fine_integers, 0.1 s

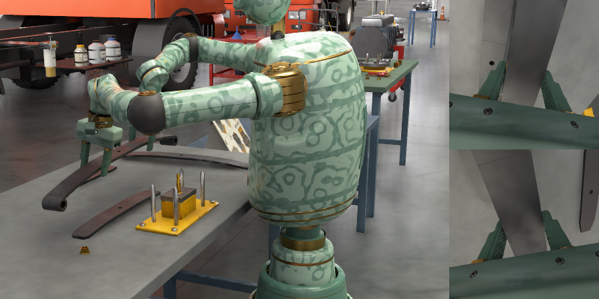R 474 -132 143, 20 -6 -98, 92 -32 21, 50. L 556 107 136, 19 -5 -98, 93 -30 20, 50. Base. Camera 128 1775 619, 5 -97 -25, -100 -5 0
47433,-13167,14326,24168,17193,1928,5015,55566,10743,13575,24089,17553,1882,5020,0,0,0

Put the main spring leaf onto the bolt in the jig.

47201,-13101,14790,24115,17180,1956,4016,55308,10802,14095,24151,17371,1902,4021,-3201,2518,-10
